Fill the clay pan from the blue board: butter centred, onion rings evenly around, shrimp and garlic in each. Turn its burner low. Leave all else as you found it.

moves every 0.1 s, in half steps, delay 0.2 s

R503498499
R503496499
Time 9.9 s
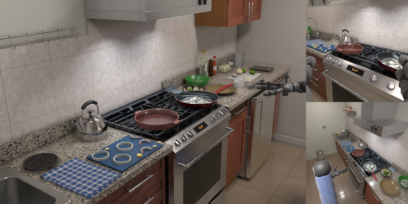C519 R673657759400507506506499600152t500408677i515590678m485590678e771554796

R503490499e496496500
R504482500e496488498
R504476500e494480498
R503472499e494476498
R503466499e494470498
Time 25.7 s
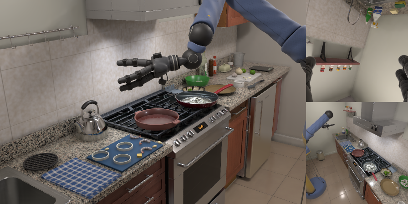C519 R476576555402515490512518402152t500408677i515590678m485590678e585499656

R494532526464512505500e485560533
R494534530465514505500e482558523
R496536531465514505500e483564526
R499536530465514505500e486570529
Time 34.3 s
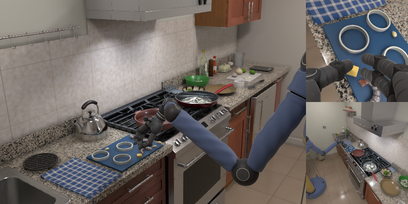C519 R483695648439578491462481591017t500479675i515519677m485519677e605696577

hold
R502514496
R500532496
R500540494
R502534496
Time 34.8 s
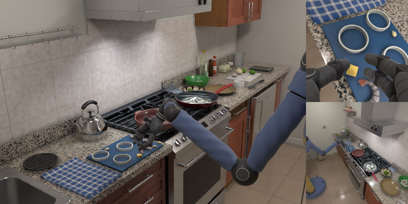C519 R483696649439578491463481591026t500475676i515523678m485523678e604696575

R502526496
R503516499
R503508497
hold
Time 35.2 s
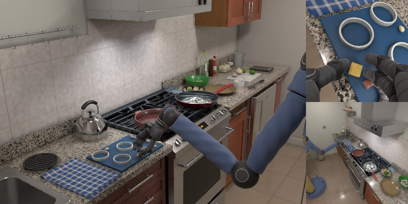C519 R483704648438578491462481591026t500475676i515523678m485524678e602693566

hold
hold
R503498499
R503500499
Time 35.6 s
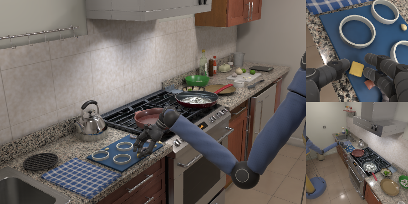C519 R483706648439578491462481591026t500475676i515523678m485524678e602693565

hold
hold
hold
R503498499
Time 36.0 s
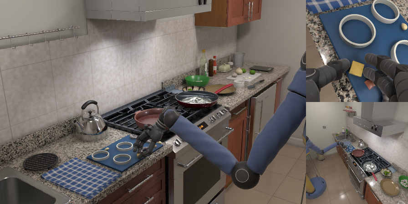C519 R483706648439578491462481591026t500475676i515523678m485524678e602693565

R503500499
R501500498
hold
hold
Rt500504500i500495500m500495500
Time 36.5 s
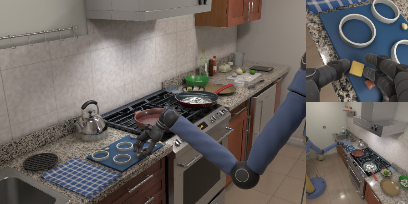C519 R483706648439578491462481591026t500475676i515523678m485524678e602693564

hold
Rt500504500i500495500m500495500
Rt500504500i500496500m500494500
Rt500502499i500499499m500497499
Rt500502499i500499499
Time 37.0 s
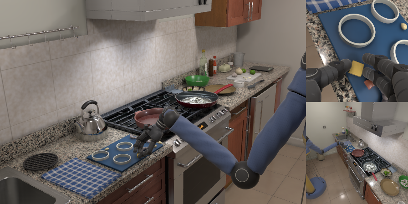C519 R483706648439578491463481591019t500479676i515519678m485522679e602693564

R502498496t500504499i500497499m500494498
R503494497
R503480499500500500500
R504462506t500503499m500495499
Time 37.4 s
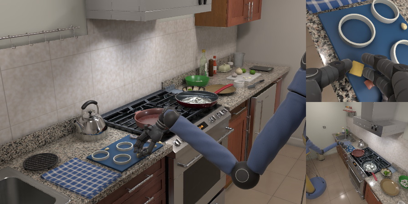C519 R483706648439578491463481591017t500480676i515516677m485521678e602693564

R508448523500504500500t500502499i500501500m500496499
R514442546500510500500
R517438570499516502500
R521440582499518502500e494500590
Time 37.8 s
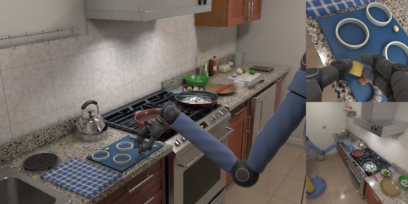C519 R484699651439579493465481592016t500480676i515515677m485521678e604695572

R524444590500520500500e494496595
R524452594500520500500e495492587
R524458596500520500500
R525468599499520502500
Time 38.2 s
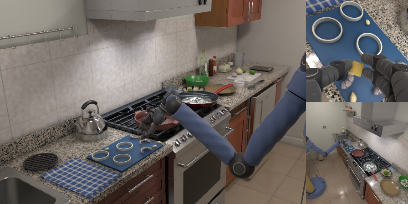C519 R488688670438579502478481596016t500480676i515516677m485521678e605697592

R526476601500520500500
R526486601500520500500
R527492604502522501500
R527496604502522501500
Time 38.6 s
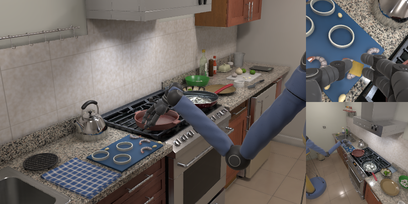C519 R492682692439579510492481598016t500480676i515516677m485521678e604694606

R527496604502520501500
R526496601500520500500
R526498601501522498500
R527498604503522499500t500503499i500499500
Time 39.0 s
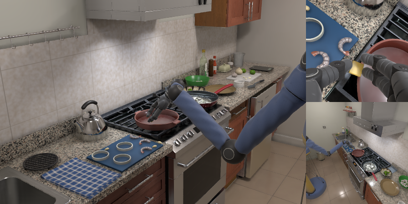C519 R497682715440578519506481598016t500480676i515516677m485521678e600690614

R526500601503522499500m500495499
R523504591502520501500e458460519
R522512580502518501500e454460507
R516522562503516499500e460466497
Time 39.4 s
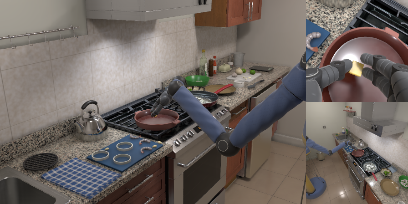C519 R502683737445579528521481596016t500480676i515515677m485520679e595684622

R512520539503510499500
R507508516
hold
Rm500496498
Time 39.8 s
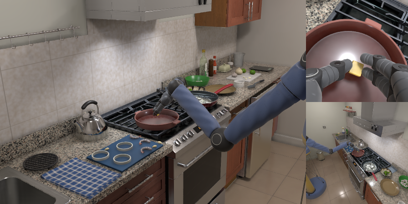C519 R505687750447578532530481594016t500480676i515515677m485520679e588678623

hold
hold
R503516499m500496499
R502534501
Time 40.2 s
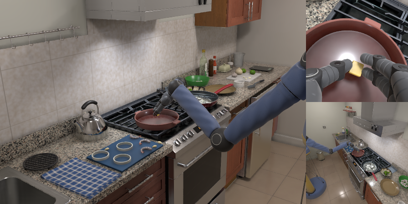C519 R505687750447578533530481593016t500480676i515515677m485520678e588678622

R501540498
R501534498500502500500
R503526497
R505516498
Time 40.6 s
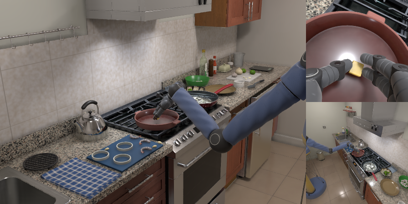C519 R505695750447578533530481594016t500480676i515515677m485521678e586677618

R503506497
hold
hold
R503496499t500501499m500498499
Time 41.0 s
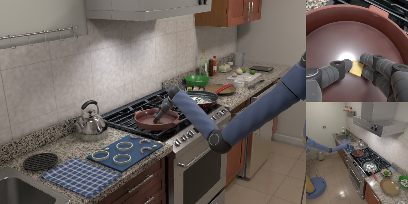C519 R505698750447578533530481593016t500480676i515515677m485520678e584677615

R503492499t500499500m500499500
R503490499t500498500i500502500m500502500
Rt500497500i500503500m500503500
R503492497t500496500i500505500m500504500
R502488496t500493500i500510500m500508500
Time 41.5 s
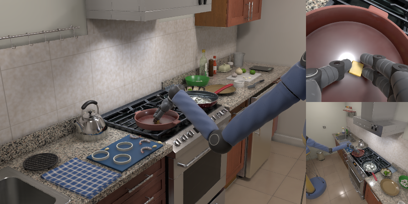C519 R505698750448578533531481593017t500478676i515515677m485521678e585677616

R502472496t500485500i500518501m500515500
R499454493t500478500i500524501m500521500
R491440479499498502500t500474500i500527501m500526500
R480432459498496504500t500475500i500527500m500524499
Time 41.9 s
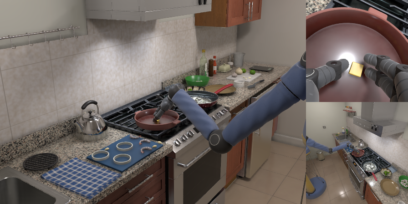C519 R505695750448578533531481593034t500471676i515525677m485529679e585678617

R465446436498496506500
R455464419498496506500
R449482408498496506500t500497500
R450490406498496506500
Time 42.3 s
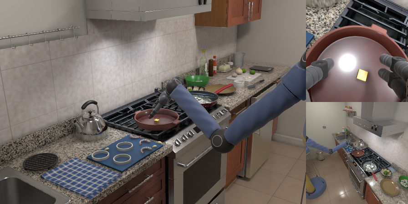C519 R500684742445577532529482594092t500442677i515555678m485556678e588679620

R449494408497496507500
R449494408497496507500
R450496406498496506500
R448496405498496506500
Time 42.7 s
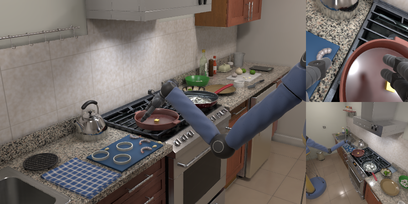C519 R489682723441576529528485595098t500439677i515559678m485559678e586680607

R450500406498496506500e470478414
R450504406498496506500
R451514409500496506500
R452526411500496506500
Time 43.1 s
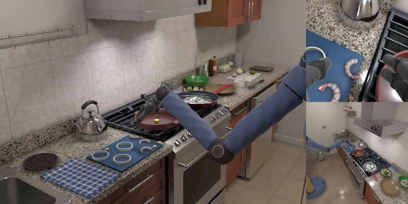C519 R477682703438574526525487596098t500439677i515559678m485559678e582679591

R457538420498496506500
R461542430
R469542442498498504500
R478536454500498504500
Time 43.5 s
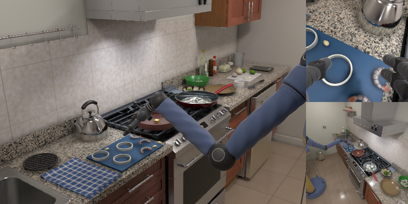C519 R466688685434571523523490597098t500439677i515559678m485559678e578674570

R490520472
hold
hold
hold
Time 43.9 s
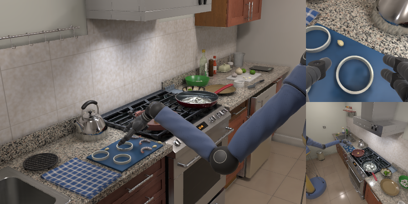C519 R461696675432570522522491597098t500439677i515559678m485559678e578671559

R499516502
R498534506
R498540504499500502500
R502534501
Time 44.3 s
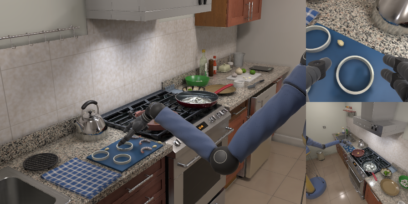C519 R461697675432570522522491597098t500439677i515559678m485559678e578671558

R503524497
R503514497
R503506499
hold
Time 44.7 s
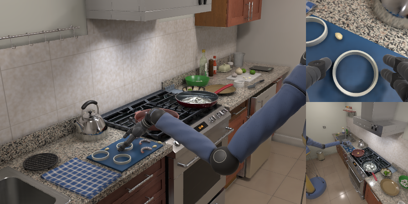C519 R460706676432570522522491597098t500439677i515559678m485559678e578671557

Rm500501501
hold
Rt500506500i500495500m500495501
Rm500495500
Rt500505500i500495500
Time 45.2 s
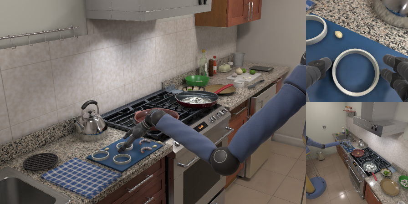C519 R460706676432570522522491597098t500439677i515559678m485559678e578671556

Ri500495500m500495500
Rt500502500i500495500m500495500
Rm500495500
Rt500504500
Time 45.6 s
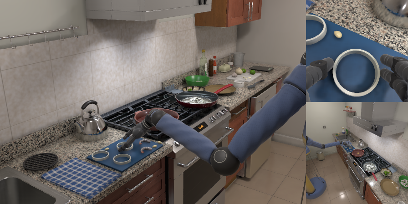C519 R460706676432569522522491597089t500444677i515553678m485557678e578671556

Rt500504500m500495500
Rt500500499
Rt500502500i500498500m500497500
Rt500503500i500497500m500496500
R502496496
R503490497t500504500i500497500m500495500
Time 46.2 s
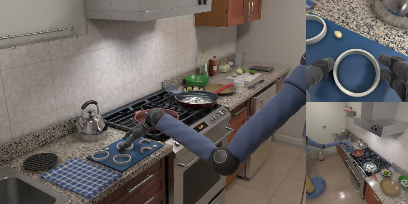C519 R460707676432569522522490597085t500446676i515550678m485557678e578671556

R504474502i500497500m500494500
R505456509t500504500m500494500
R513442527500498500500i500498500m500494500
R521436545500494500500t500504500i500498500m500494500
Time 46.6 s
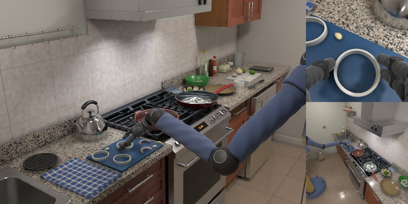C519 R460704677432570522522491597082t500447677i515546678m485556678e578671557

R528436563500492500500t500504500
R533438574500492500500m500495500
R537446584498492499500t500503500
R538456587498490499500t500502500i500501500m500496500
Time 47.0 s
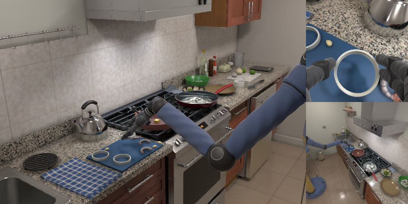C519 R465691687431570520518491598080t500448677i515545678m485555678e577672567

R541470590500490500500
R542480593499490502500t500501500i500502500m500497500
R542488595499492502500
R540494594500492500500t500502500i500501500
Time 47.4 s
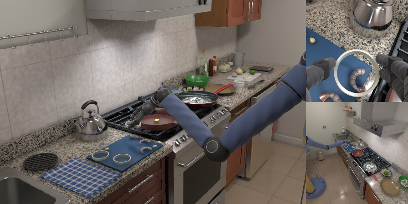C519 R472684706430570515511491599080t500448677i515545678m485555678e575672586

R540496592502492501500t500504500i500499500m500495500
R542496593502492501500i500498500
R540500587500492500500t500505500m500494500
R537506580500492500500
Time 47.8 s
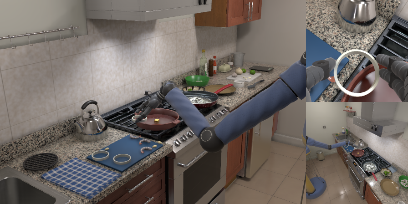C519 R480684727429570510505491599080t500448677i515546678m485555678e572667601

R530518564500494500500t500503499m500495500
R522524546502496501500i500501500m500496500
R514514525502498501500t500501500
Ri500502500m500497500
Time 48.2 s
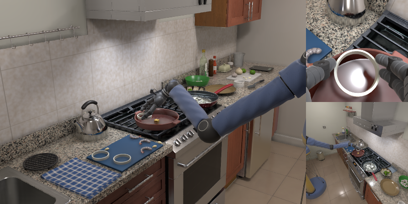C519 R487687743429570506500492600079t500448677i515544678m485555678e571663615

hold
Ri500501500
R503498499t500504500i500499500m500495500
R501514498t500505500i500498500
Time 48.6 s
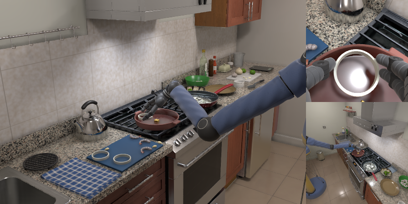C519 R488689745428570506499491600081t500447677i515546678m485555678e571661618

R502528496
R502532496
R502528496t500503499
R502520496t500502499i500501500m500496500
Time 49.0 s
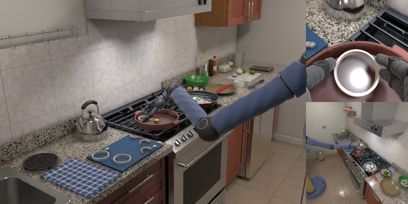C519 R488693745428570506499491600079t500448677i515544678m485555678e571661617

R503514497
Rt500501500i500502500m500497500
hold
hold
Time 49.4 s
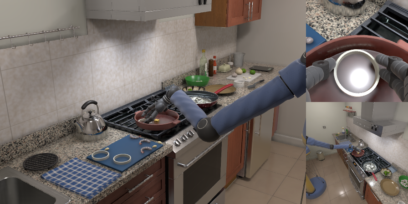C519 R488698745428569506499491600080t500448676i515545678m485555678e570661616

Rt500502500
Ri500499500
Rt500501500i500499500m500499500
Rt500499500i500501500m500501500
Rt500498500i500503500m500502500
Rt500496500i500504500m500504500
Rt500495500i500505500m500505500
Rt500493500i500512500m500507500
